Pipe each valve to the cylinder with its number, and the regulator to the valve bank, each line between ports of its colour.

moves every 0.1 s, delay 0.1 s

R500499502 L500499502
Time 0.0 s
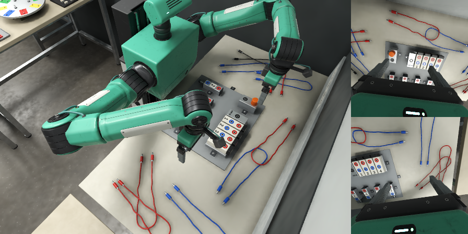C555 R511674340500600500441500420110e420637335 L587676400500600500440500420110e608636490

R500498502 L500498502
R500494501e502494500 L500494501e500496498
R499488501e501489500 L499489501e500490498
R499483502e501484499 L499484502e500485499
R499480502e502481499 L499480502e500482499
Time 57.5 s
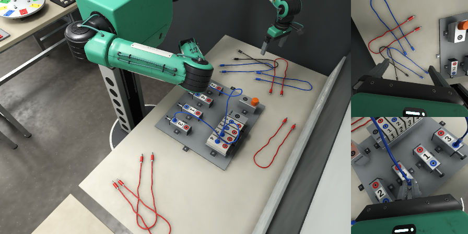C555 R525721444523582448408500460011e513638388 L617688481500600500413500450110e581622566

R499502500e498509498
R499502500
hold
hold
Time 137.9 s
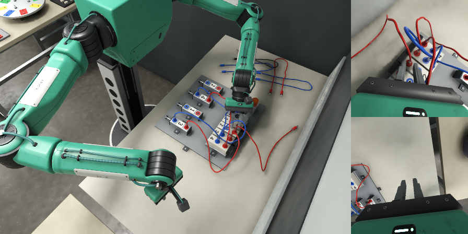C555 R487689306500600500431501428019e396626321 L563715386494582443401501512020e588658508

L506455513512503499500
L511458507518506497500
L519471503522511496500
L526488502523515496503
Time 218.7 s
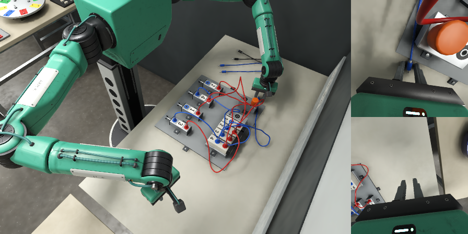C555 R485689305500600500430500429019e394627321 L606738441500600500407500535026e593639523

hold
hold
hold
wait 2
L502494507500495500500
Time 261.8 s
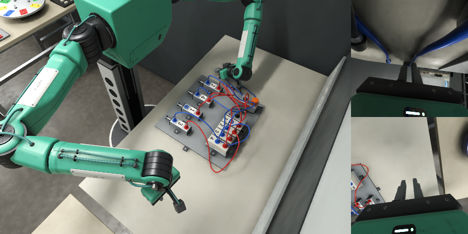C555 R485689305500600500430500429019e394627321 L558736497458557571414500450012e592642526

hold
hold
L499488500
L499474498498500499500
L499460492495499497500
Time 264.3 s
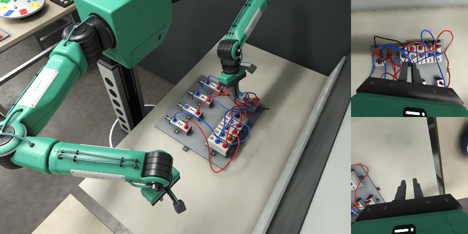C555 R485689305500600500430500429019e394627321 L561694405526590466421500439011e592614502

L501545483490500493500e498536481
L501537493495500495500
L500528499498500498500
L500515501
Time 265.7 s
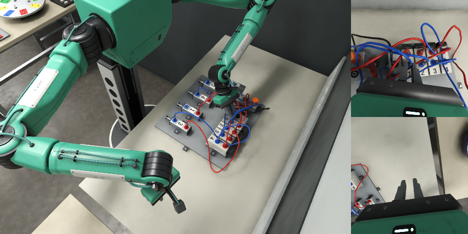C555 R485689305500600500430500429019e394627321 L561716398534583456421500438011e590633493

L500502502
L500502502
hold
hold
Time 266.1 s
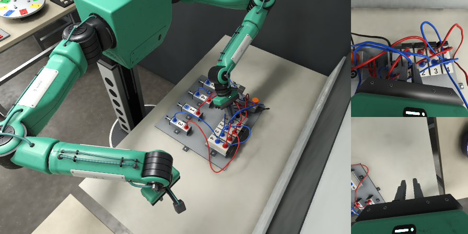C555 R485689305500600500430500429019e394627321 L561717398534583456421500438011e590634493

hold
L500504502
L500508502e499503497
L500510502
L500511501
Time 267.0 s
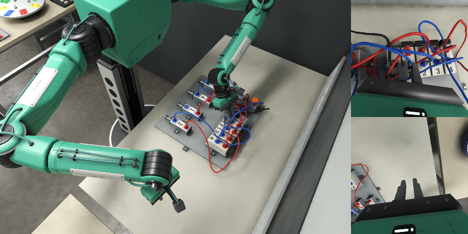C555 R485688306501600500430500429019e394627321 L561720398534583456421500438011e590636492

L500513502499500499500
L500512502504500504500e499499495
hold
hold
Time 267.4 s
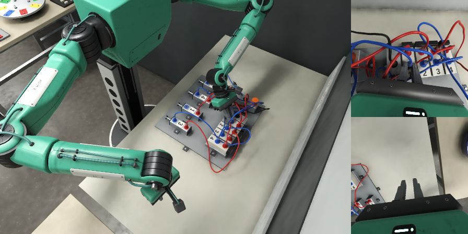C555 R485689306500600500430500429019e394627321 L561720398536580453421500438011e590637493

hold
hold
L500508502
L500504502
L500501502
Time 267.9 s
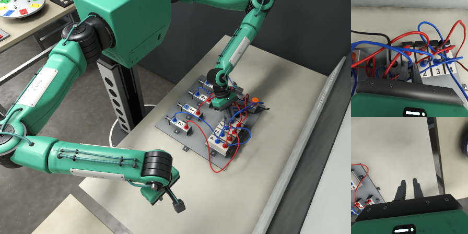C555 R485689305501600500430500429019e394627321 L561720398536581454421500438011e590637493

L499498502
hold
hold
L499498502500500500510
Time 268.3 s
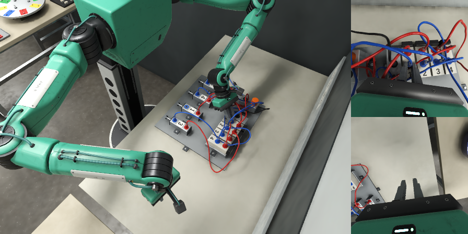C555 R485689305500600500430500429019e394627321 L561720398535582455421500438011e590636493

L499498502500500500509
hold
hold
hold
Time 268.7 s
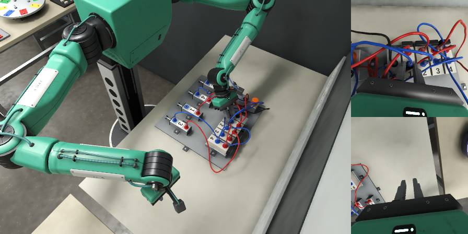C555 R485689305500600500430500429019e394627321 L561720398535582455421500438020e590636493

hold
L500499501
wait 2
L496491505
L493481510
L490471514501500500500e503481507
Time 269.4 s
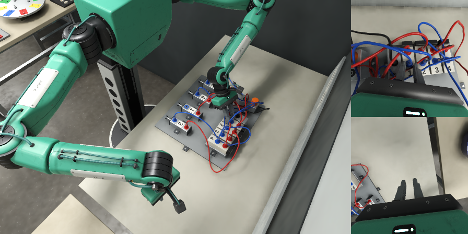C555 R485689305500600500430500429019e394627321 L561719399535583455421500438020e590635493

L489464515502500501500e503473506
Re503501499 L492455510503500503500e501467506
L496451505505500504500e500465506
L498451503506500505500e499465506
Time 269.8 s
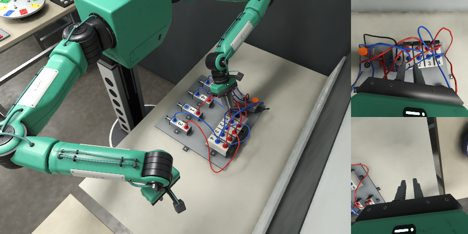C555 R485689305500600500430500429019e393627321 L557701404532585458421500438020e591624497

L498456503506500505500e498469505
L499465502504500504500e497477503
L499476502503500503500
L500487502
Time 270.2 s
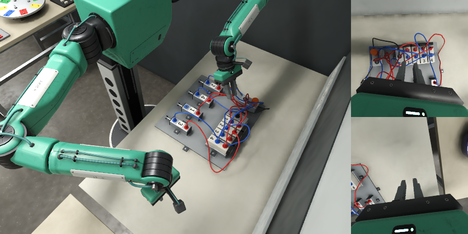C555 R485689305500600500430500429019e394627321 L556684404527590465421500439020e591611499

hold
L500499501
hold
L500499502501500500500
L504500509504502503500
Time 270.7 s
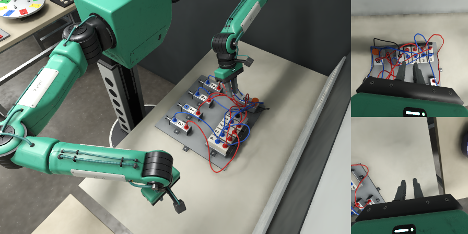C555 R485689305500600500430500429019e394627321 L556682404526590466421500439020e590609499

L508500517509504507503
L514500527515507511500
L518500536519510513503
L521500542522511514500e502500521
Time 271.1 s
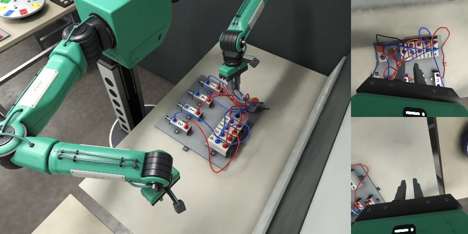C555 R485689305500600500430501429019e394627321 L560683411516596477418501443023e591609505

L522499544523511514505e501500514
L523498545524511513500e501501509
L523499545524510512503e501503504
L518503537520508509500e500503496
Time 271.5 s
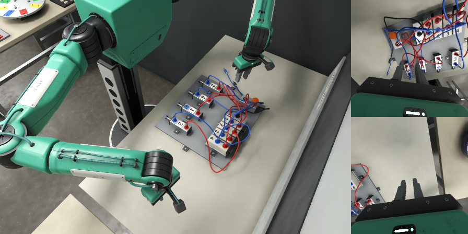C555 R485689305500600500430500429019e393627321 L570682429495599510409500458031e592609513

L513506526515506505500
L507504514509504502500
hold
L499500502
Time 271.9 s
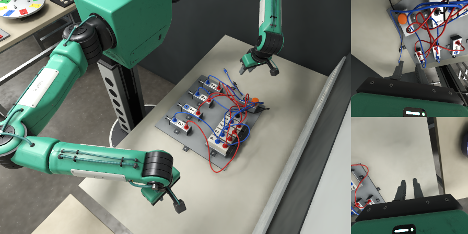C555 R485689305500600500430500429019e393627321 L576684440488594532406499466034e592610512

hold
hold
hold
L501495509502505501500
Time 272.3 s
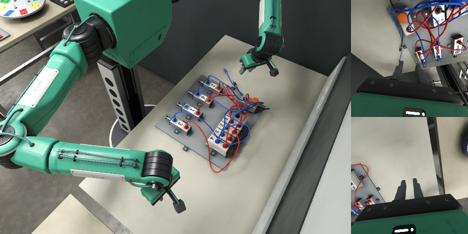C555 R485689305500600500430500429019e393627321 L576684440488594533406500467034e592610512

L502491518505510502500
L504495530508515502500
L506504538509518502500
L505523533509518501500
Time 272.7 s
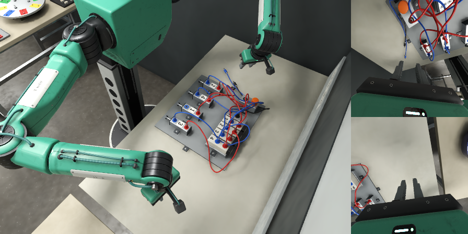C555 R485689305500600500430501429019e393627321 L577683449493590543401500483034e592609515

L503540523508515500500e502515491
L502549513507512500500
L501551507505509500500
L500549505504508500500
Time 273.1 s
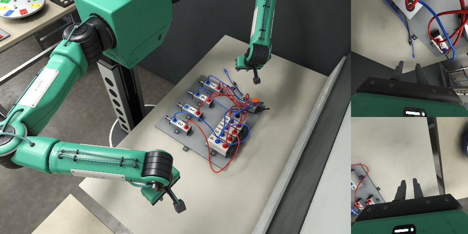C555 R485689305500600500430500429019e393628321 L579700457502585553400500504034e593615514

L500545506504508500500e500523481
Re503499498 L501535506503506499500e500517485
L501523504501504499500e500514490
L500512502e500508495
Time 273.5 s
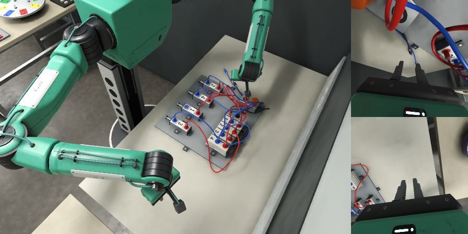C555 R485688305500600500430500429019e393628321 L579717459508582557401500514034e593625507

Le500504498
L500499501500500500500
hold
L499501503500500500497
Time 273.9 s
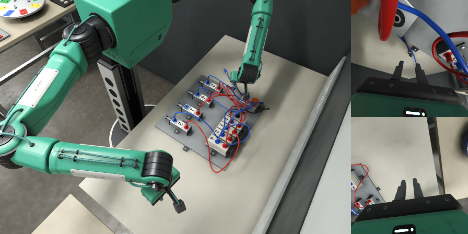C555 R485689305500600500430500429019e393627321 L579719459508582557401500515034e593627506

L501509509500500500497
L503518516
L504524521
L504526522
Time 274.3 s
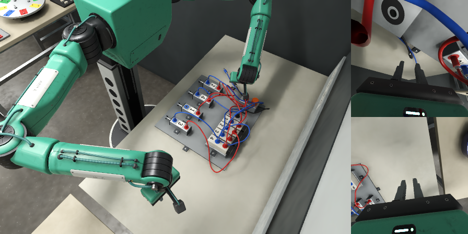C555 R485689305500600500430501429019e393627321 L580723462508581557401500515031e593629508

L503523516e500509505
L502518508499501500497
L503510502499501500497
L506504500
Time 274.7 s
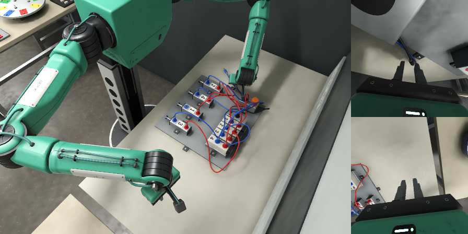C555 R485689305500600500430500429019e393627321 L582734468508582557401499516028e593633510

L508501500
L508501500
L506503500
L503506500
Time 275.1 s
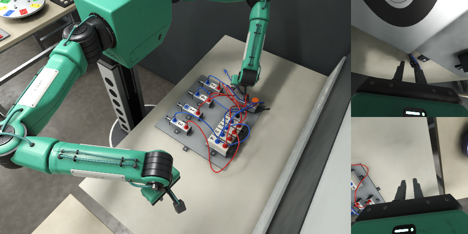C555 R485689305500600500430500429019e393627321 L585735468508582557401500515028e593634510

L501505501
L501504501500500499500
hold
hold
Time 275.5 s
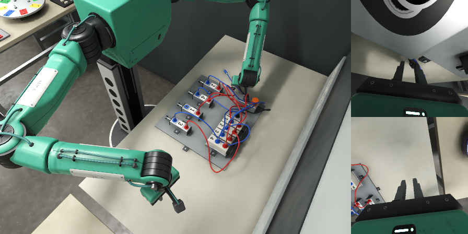C555 R485689305501600500430501429019e394627321 L585736468509581558401499516028e593635510

L501502501
L501501501499500499472
hold
L501501501
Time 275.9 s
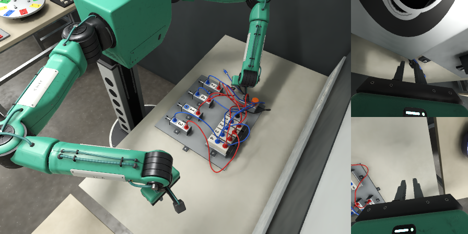C555 R485689305500600500430500429019e394627321 L585735467508581558401499516016e593635509

hold
hold
hold
L500490502495500500500
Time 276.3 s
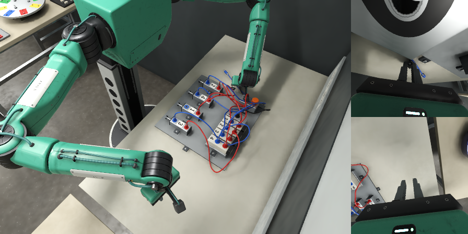C555 R485689305500600500430500429019e394627321 L585735467509581558401499516011e593635509

L500479500490499501500
L500473496483499502500
L500471492477499503500
L501474488474499504500e496486549
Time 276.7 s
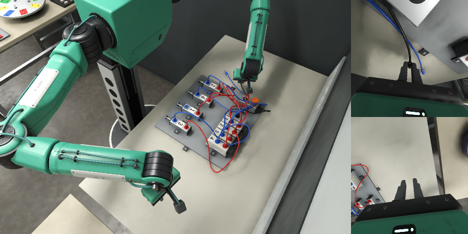C555 R485689305500600500430500429019e394627321 L586727466507591542401500515011e594630520

L501478485473499504500e493492547
L501480484472499504500e490497546
L501480484472499503500
L501479483472499503500
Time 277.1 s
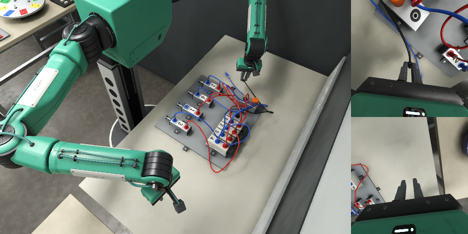C555 R485689305500600500430500429019e394627321 L586718459500600503401500513011e591626541

L501481481472499503500
L500485478472499503500
L498490475472499503500
L497495470473500503500
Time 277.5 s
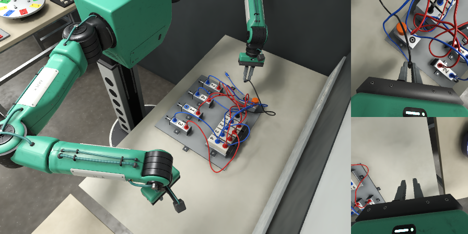C555 R485688305500600500430500429019e394627321 L586710450496593463401500512011e585628558

L496500468474500503500
L496503471481500502500e503510492
L496504476490500501500
L497505479
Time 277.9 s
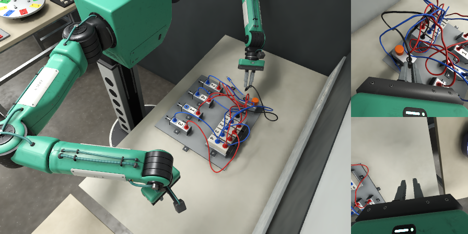C555 R485688305500600500430500429019e394627321 L585710437492576436401500512011e584633560

L497505483499500500500
L498502491
L499500498
hold
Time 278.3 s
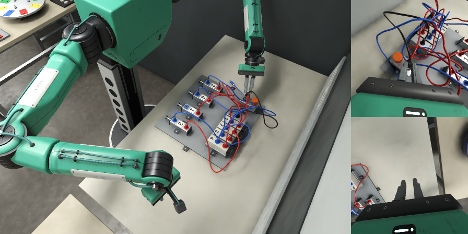C555 R485689305500600500430500429019e394627321 L584712431492575434401500512011e586635554

hold
hold
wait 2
L498499500
hold
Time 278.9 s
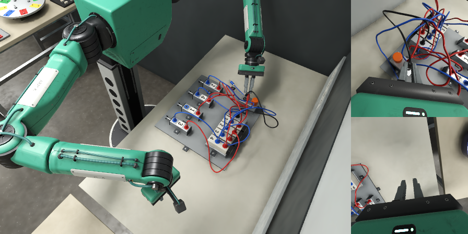C555 R485689305500600500430500429019e394627321 L584712431492575434401500512011e586635554

hold
hold
L499503501
L499506501
L500506501
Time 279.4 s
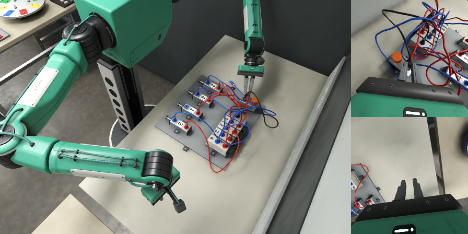C555 R485689305500600500430500429019e394627321 L584713431492575434401500512011e586635554

L500504501
L499503501
L499503501
L499503501
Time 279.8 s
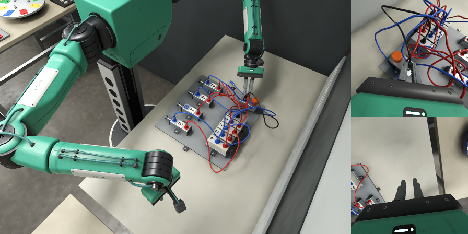C555 R485689305500600500430500429019e394627321 L584715431492575434401500512011e586636553

L499503501
hold
hold
hold
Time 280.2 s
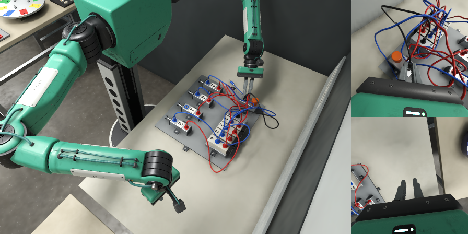C555 R485689305500600500430500429019e394627321 L584715431492574434401500512011e586637553

L500505502
L500506502
hold
hold
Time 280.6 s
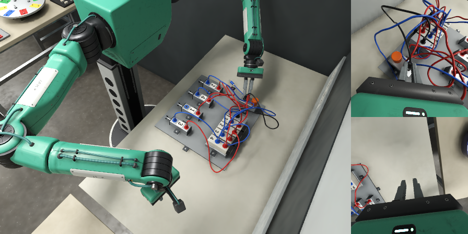C555 R485689305500600500430500429019e394627321 L584715431492574433401500512011e586637553

L500501502
L500497503
L500496503
L500496503
hold
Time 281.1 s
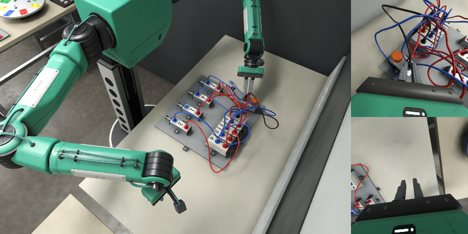C555 R486689305500600500430500429019e394627321 L584714431492575434401500512011e586636554

L499500501
L499502501
L499503501
L499503501
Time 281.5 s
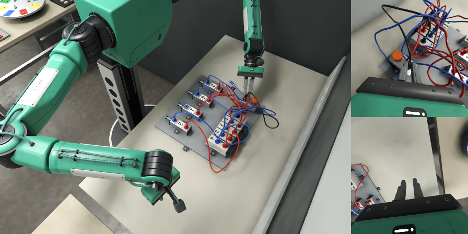C555 R485688305500600500430500429019e394627321 L584715432492575434401500512011e586636554

L499503501
hold
hold
hold
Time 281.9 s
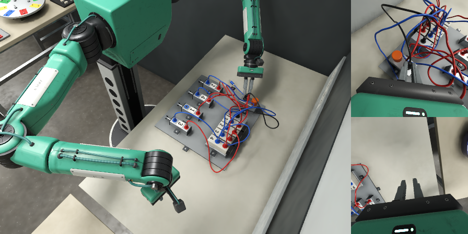C555 R485688305500600500430500429019e394627321 L584715431492574434401500512011e586637554

L500504502
L500505502
L500506502
hold
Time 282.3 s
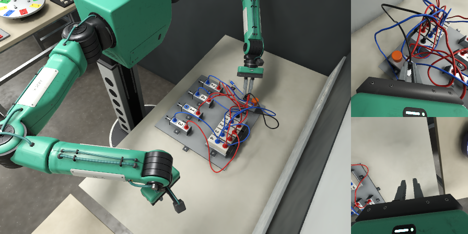C555 R485689305500600500430500429019e394627321 L584715431492574434401500512011e586637554

hold
L500501503
L500497503
L500496503
